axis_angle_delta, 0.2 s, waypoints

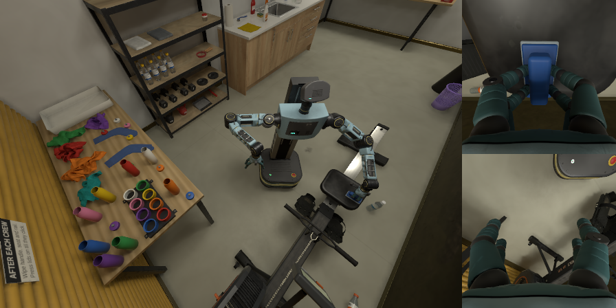R 328 -329 770, 0 0 -100, 0 100 0, 112, tips 19 -66 131, 19 66 131, -19 66 131, -19 -66 131. L 451 492 512, 4 6 -100, -74 67 1, 23, tips 19 20 130, 19 -19 131, -19 -19 131, -19 20 131. Base. Camera 962 -418 1869, -55 -7 -83, -5 100 -5

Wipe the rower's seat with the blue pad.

right position: 0.1 0.1 0.0; middle: 0.0 0.0 0.0; ring: 0.0 0.0 0.0
left position: -2.3 -2.6 -0.4; rotation: -0.43 0.72 -0.54 0.1; gripper: 0.8; thumb: 0.0 -2.7 -1.3; index: 0.0 4.1 -2.7; middle: 0.0 4.1 -2.9; ring: 0.0 -4.3 -2.9
base: 0.0 0.0 0.0
